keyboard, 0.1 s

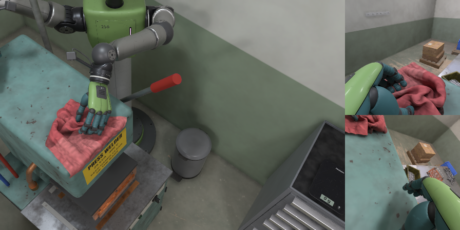R -481 814 668, 0 100 0, 15 0 -99, 96, tips 15 -12 123, 21 106 124, 4 106 125, -13 107 122, -28 104 102. L -191 838 489, -47 78 -42, -44 20 87, 38, tips 15 -19 124, 21 -73 126, 4 -71 125, -12 -74 122, -28 -91 109. Camera 2259, 9 84 54, 99 -10 0

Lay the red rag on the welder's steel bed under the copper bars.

L> x8 thumb 0 -1 0 index 0 2 0 middle 0 2 0 ring 0 2 0
